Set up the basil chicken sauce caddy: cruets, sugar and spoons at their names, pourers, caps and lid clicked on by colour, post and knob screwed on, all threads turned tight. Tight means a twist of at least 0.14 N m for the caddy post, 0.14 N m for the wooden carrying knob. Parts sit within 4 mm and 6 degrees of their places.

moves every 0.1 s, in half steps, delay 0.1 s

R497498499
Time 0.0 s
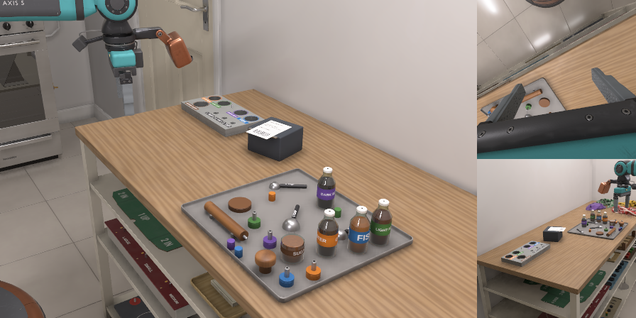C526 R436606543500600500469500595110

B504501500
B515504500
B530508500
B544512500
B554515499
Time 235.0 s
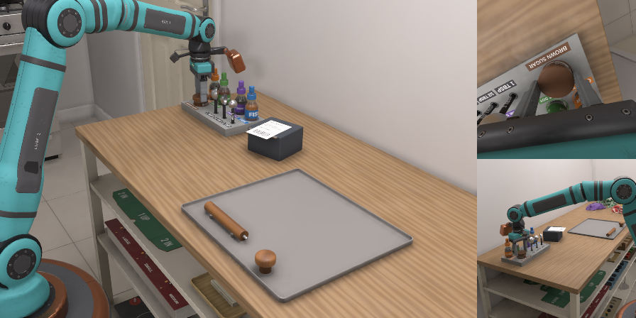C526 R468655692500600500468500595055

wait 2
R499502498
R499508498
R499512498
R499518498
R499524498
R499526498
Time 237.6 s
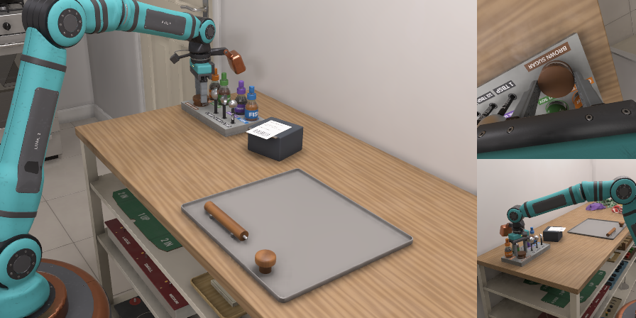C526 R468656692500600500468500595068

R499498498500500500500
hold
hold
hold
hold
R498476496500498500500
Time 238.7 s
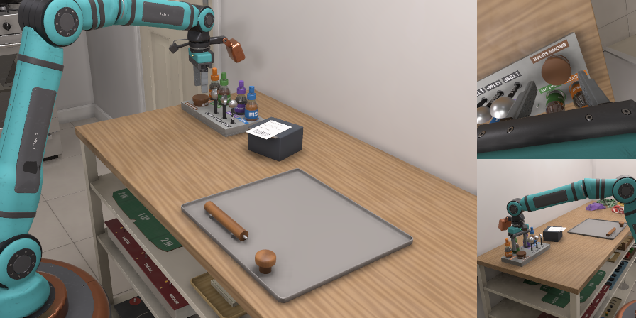C526 R468642692502600501462500593068

R514412417504474491500
R520440380506468490500
R527472352508464489500
R528492334507460487475
R530506328509458487500
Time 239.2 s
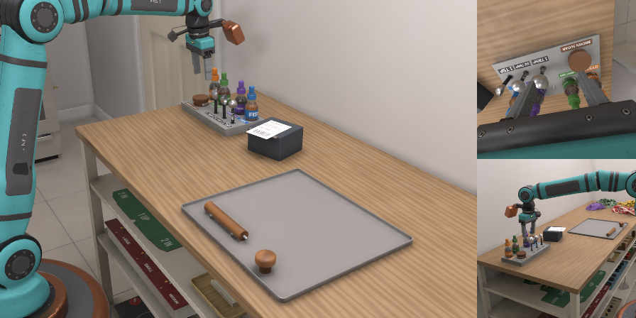C526 R472631671508600506444499583060

R529510326509454487500
R529512326512452487500
R529512326513450487500
R527514327514450488500
R527512327516448487500
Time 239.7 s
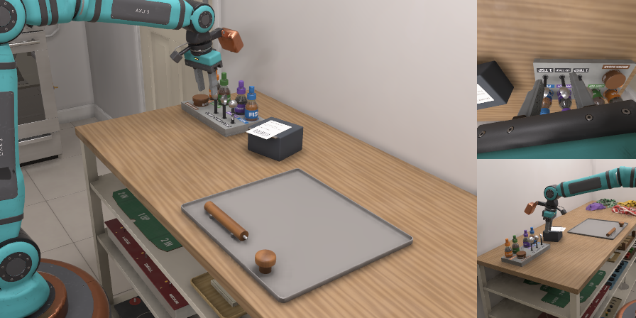C526 R478633639512598517421499562043

R526512328516448487500
R527512327517446489500
R526512328518446491500
R526514328516444492500
R524512329517444494500
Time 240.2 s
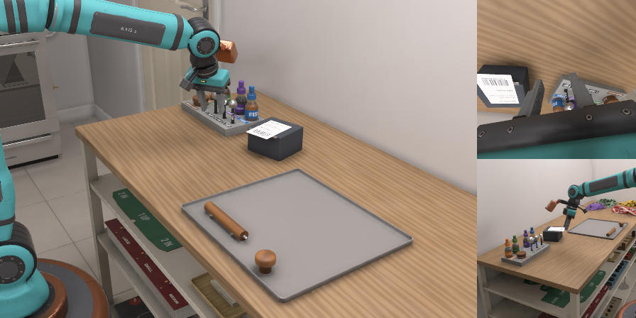C526 R483636607510594532405499531043

R523512327518444495500
R523512327519446497500
R521514328520448499500
R521514328518448500500
R521514328517450503500
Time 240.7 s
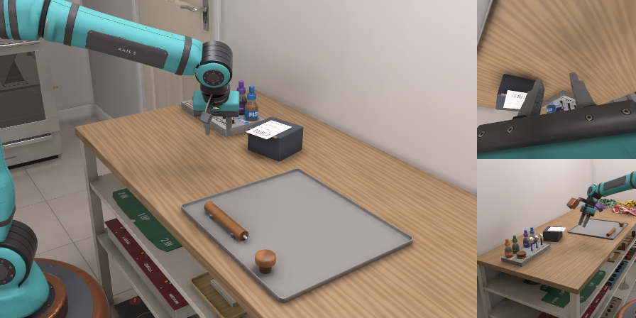C526 R487639574498589546400500496043

R520512326515450504500
R522512326515452504500
R521512324513454504500
R521512324514458506500
R521514324511460508500
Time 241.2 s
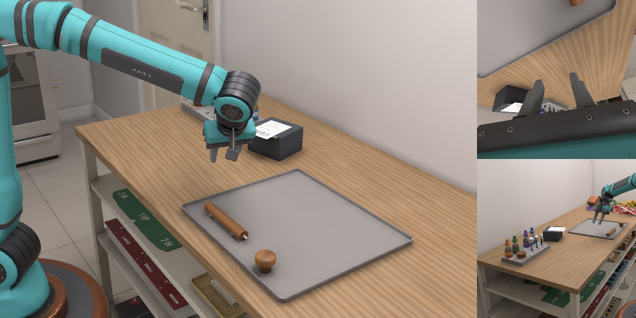C526 R491641541482583552406501466043

R520514326510464506500
R519522338508468507500
R517530355505472506500
R511542394503480505500
R507548434502486504500
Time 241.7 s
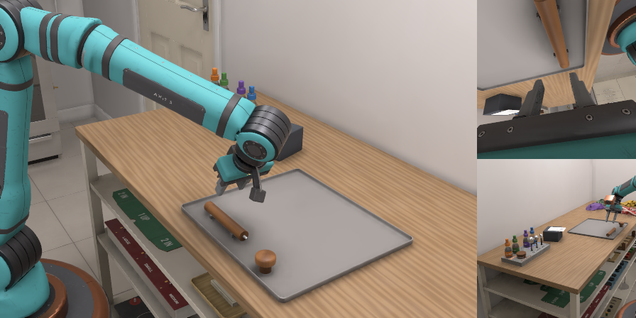C526 R495646512469579553415501448043

R504538467
hold
hold
hold
R498500501
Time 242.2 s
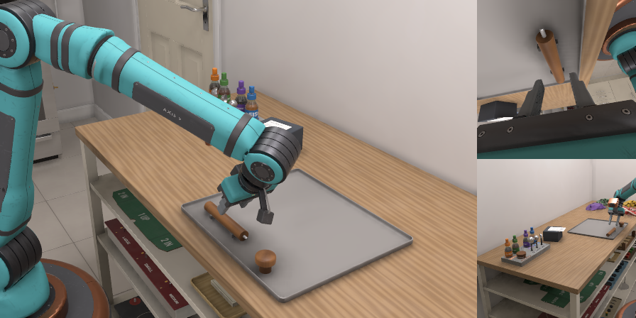C526 R496651508466579552416500445043

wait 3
R497498504
hold
R496498506
hold
hold
R498496501
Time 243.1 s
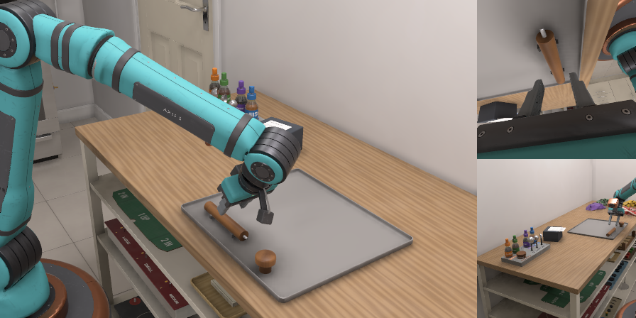C526 R495652508466579552416500445043

hold
hold
R496514502
R496532504
R496550504
R496556504
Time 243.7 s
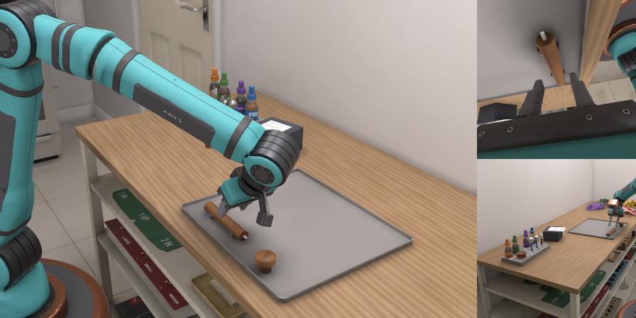C526 R495655509466579552416500445043

R497554504
R496544502
R498530501
hold
hold
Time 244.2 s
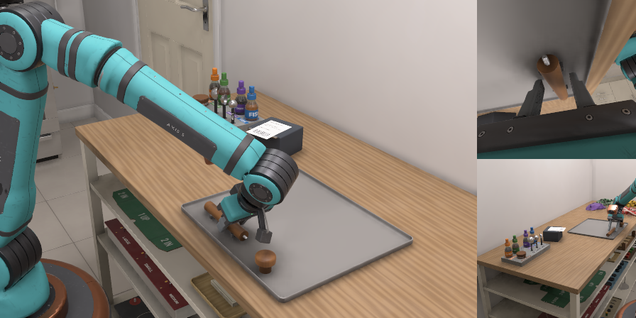C526 R495663509466579552416500445043

hold
R498498501500500500470
hold
hold
hold
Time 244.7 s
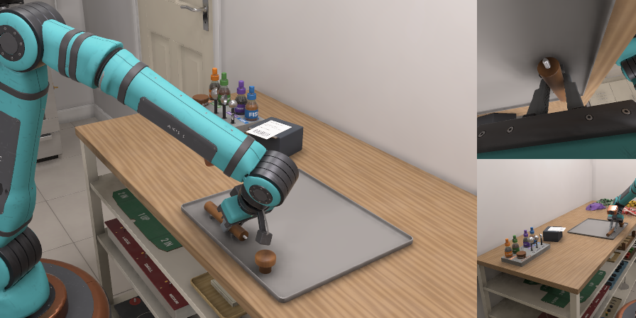C526 R495664509466579552416500445024

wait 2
R499478503
R497458508497498499500
R496438531494494496500
R494428559489490492500
R492430600486486489500
R493436629481482485500
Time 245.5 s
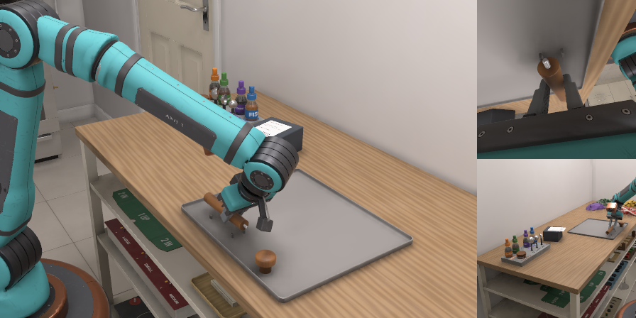C526 R495656514466581548418500443024

R492444649479478481500
R491450657478474479500
R490452659477472476500
R491452661476470474500
R492452663474468471500
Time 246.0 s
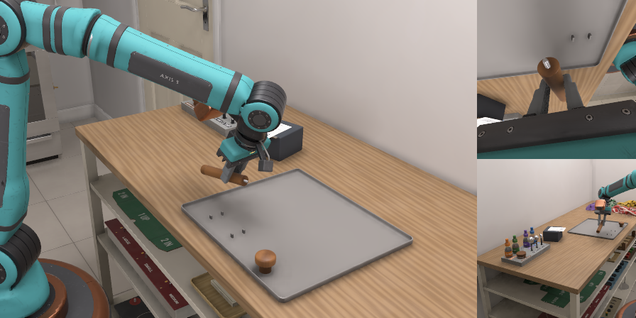C526 R494646541471591530428500431024

R494450662475466468500
R497452663476464465500
R497450663477464462500
R499450662476464461500
R499448664478462460500
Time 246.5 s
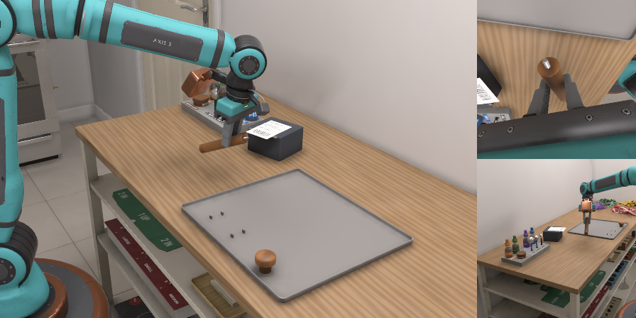C526 R494637571486599508445500416024

R499448664480462456500
R500448665482460455500
R501446667486460454500
R502446669486460454500
R502446669490460454500
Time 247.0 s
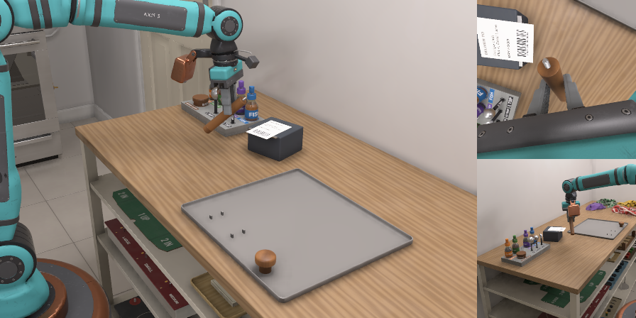C526 R494628602514599495468500405024

R503444671492460453500
R501444672495462453500
R501444672495462453500
R499444673497464454500
R499444673500464455500
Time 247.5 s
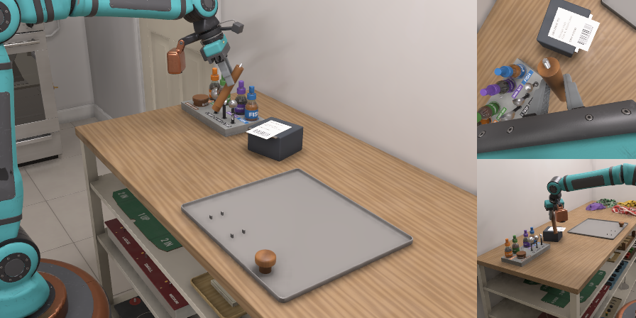C526 R495618634544590496492500400024

R499442673502466459500
R499444673504466460500
R498454669504470464500
R498472660506472468500
R498504633506476472500
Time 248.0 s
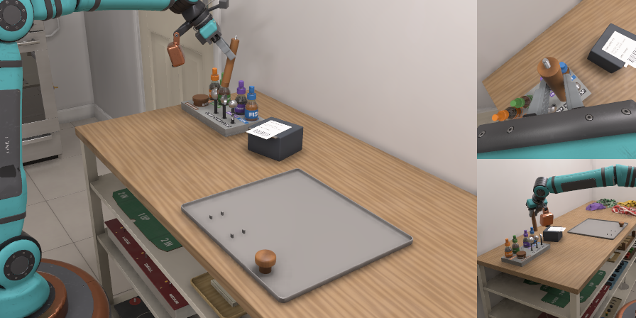C526 R495609667565575508513500401024

R499540601506480477500
R500578563505482479500
R501604533504484482500
R502606513504488485500
R501588502
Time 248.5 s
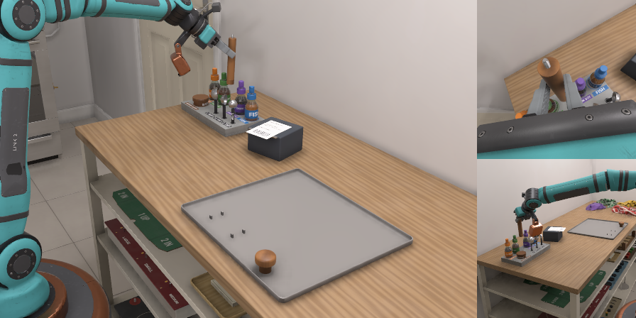C526 R495619684574564519525500403024

R499556498502494495500
hold
R498510496
hold
hold
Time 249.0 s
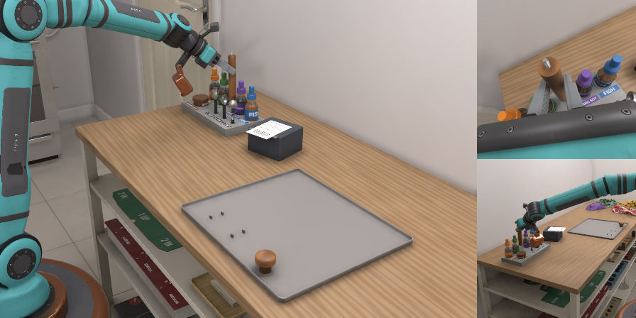C526 R495629684576561522528500404024

hold
hold
hold
R500496496
R499496494
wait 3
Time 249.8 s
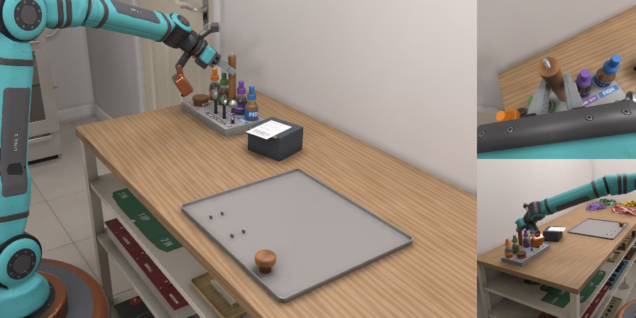C526 R495629683576561522528500404024

hold
R499508498
R499518498
R499526498
R499524498
R499522498
R499520498
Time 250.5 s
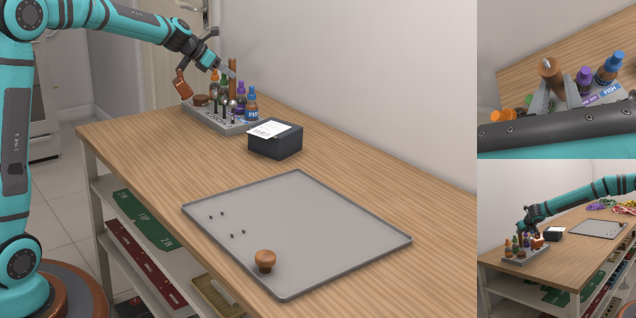C526 R495633684576561522528500404024

R499516498
hold
hold
hold
hold
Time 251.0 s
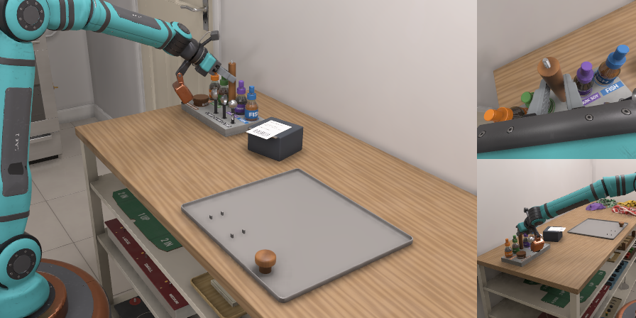C526 R495635684576561522528500404024

hold
hold
R499502498500502500513
hold
hold
R498496496500500500500
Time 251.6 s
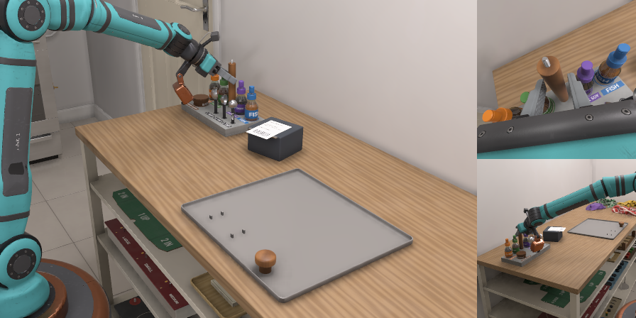C526 R495636684576561522528500404037

hold
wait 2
R499492498498500510500
R501488497495500521500
R501480497489500537500
R501476497485498550500
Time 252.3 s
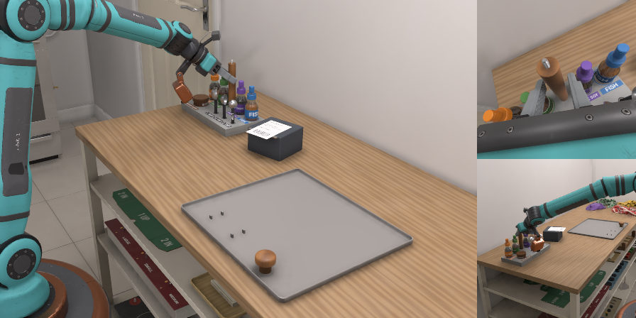C526 R496635683572566521528500404037

R499472498481496561500
R497470499480494568500
R496470500478492572500
R494472501479490573500
R491476500478488572500
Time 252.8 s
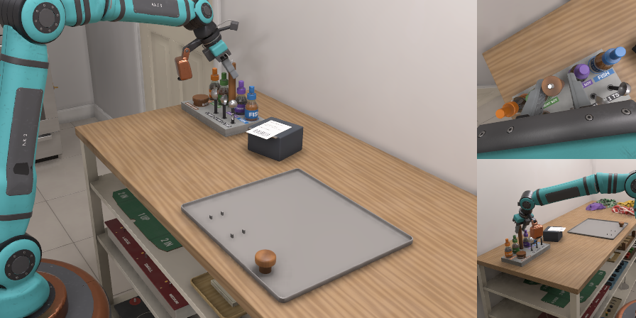C526 R496630683540591512530499405037

R490482498478488567500
R492490497480486555500
R494494496484486539500
hold
R498496496495494512500
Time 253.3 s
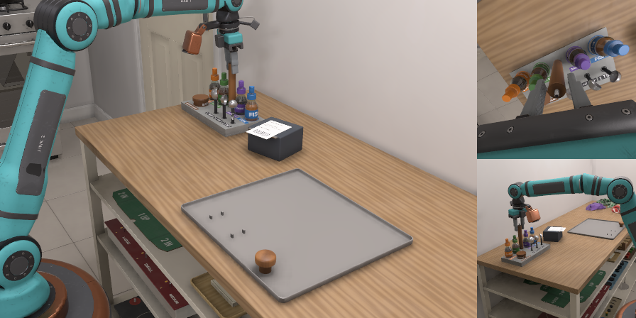C526 R495628683503600501538500408037

hold
hold
hold
hold
R498498496500516500500
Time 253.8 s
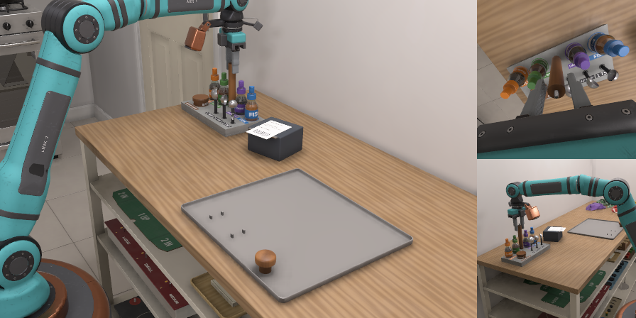C526 R495628683500600500540500408037

R498498496500536500482
R498498496500572500500
R499496498500606500500
R499496498500630500500
R499496498502644499500
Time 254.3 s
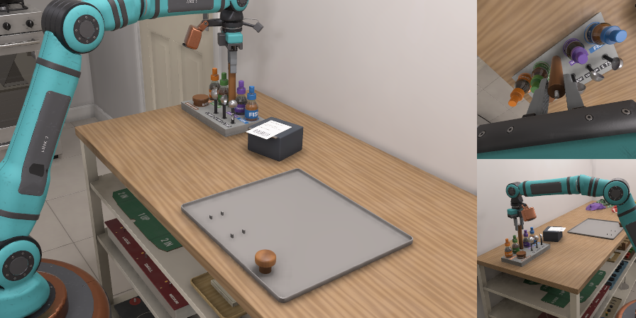C526 R494628683500600500503500400024

R499496498502648499500
R499496498502648499500
R499496498502648499500
R499496498502648499500
R499496498502650499500
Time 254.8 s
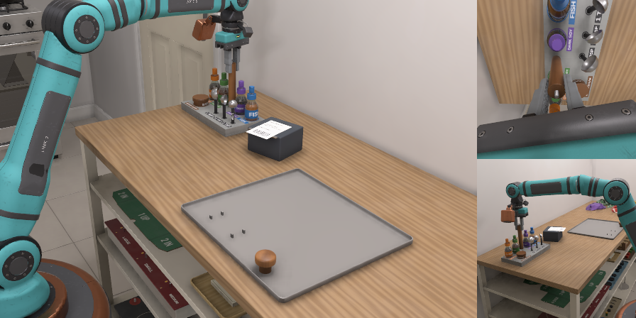C526 R494628683500600500420499440024

R499496498502650499500
R499496498499650498500
R499496498499650498500
R499496498499650498500
R499496498499650498500
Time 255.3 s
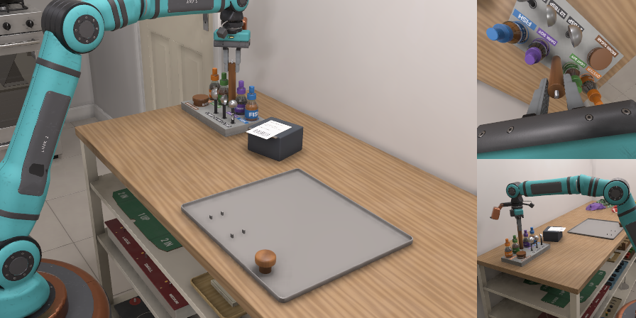C526 R494628683500600500406500533024

R499496498499648498500
R501496497499648498500
R501496497499648498500
R501496497499650498500
R501496497499650498500
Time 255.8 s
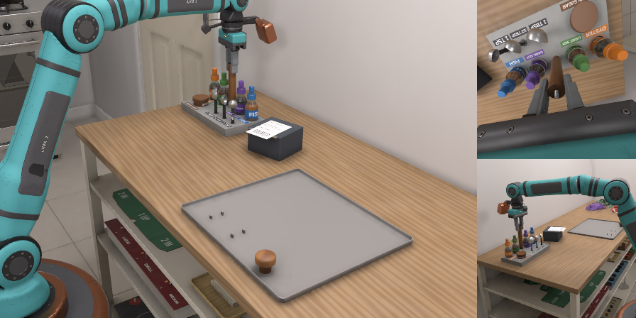C526 R494628683500600500474500597024

R501496497500650500500
R501496497500650500500
R501496497500650500500
R501496497500650500500
R501494497500648500500
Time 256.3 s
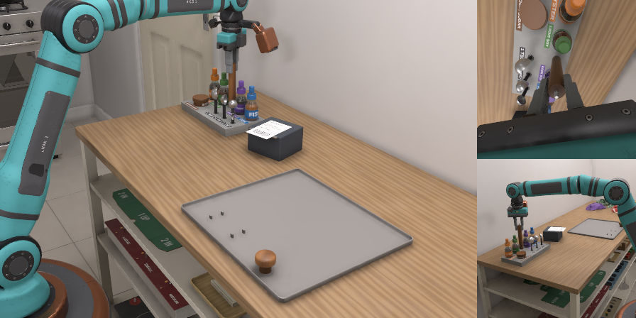C526 R494628683500600500566500575024

R501494497500648500500
R501494497500644500500
R500494496500622500500
R500494496500590500500
R500494496500540500500
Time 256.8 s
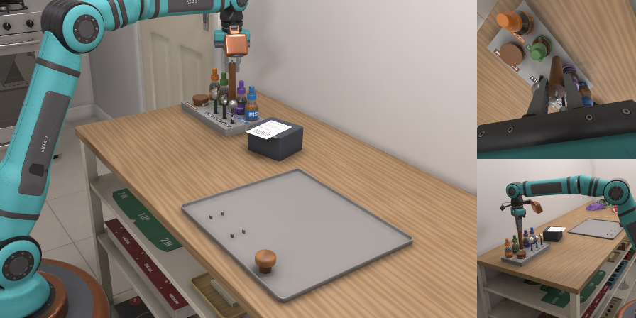C526 R494629683500600500600500494024

R500494496500494500510
R500494496500440500509
R499496498500398500500
R497498499500370500500
R497500499500358500500
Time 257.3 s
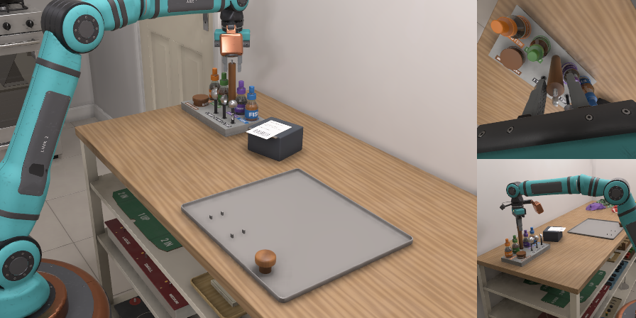C526 R495628683500600500599500513033

R499498498500354500500
R499498498500352500500
R499498498500352500500
R498498496502350499500
R498496496502350499500
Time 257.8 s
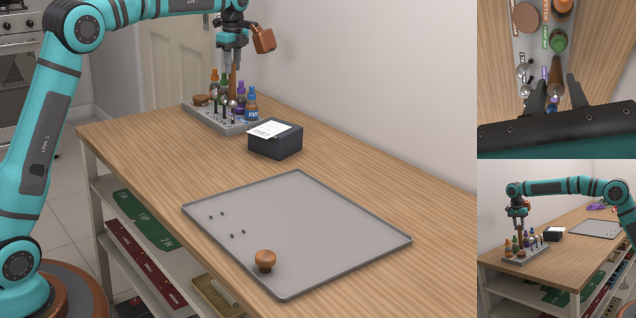C526 R495629683499600499546501589033

R498496496502350499500
R499496498502352499500
R499498498502352499500
R499496498500352500500
R498496496500350500500
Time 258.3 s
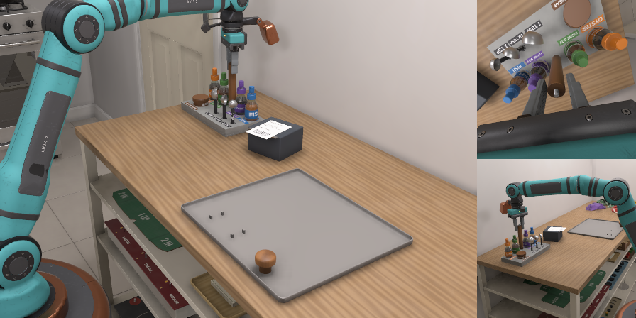C526 R494629683500600500453500588033

R498496496500350500500
R498498496500350500500
R499496498500350500500
R499496498500352500500
R499496498501352502500
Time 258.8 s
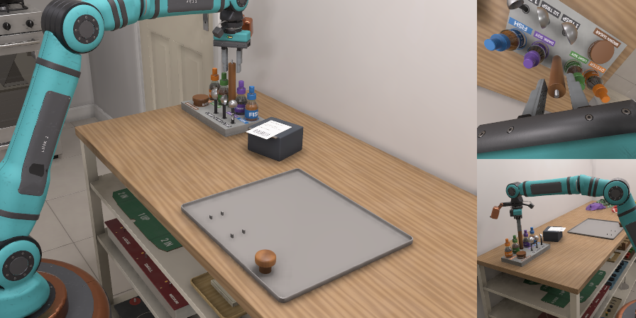C526 R494628683500600499400501510033

R499498498501352502500
R498498496501350502500
R499498498500350500500
R499496498500350500500
R499496498500350500500
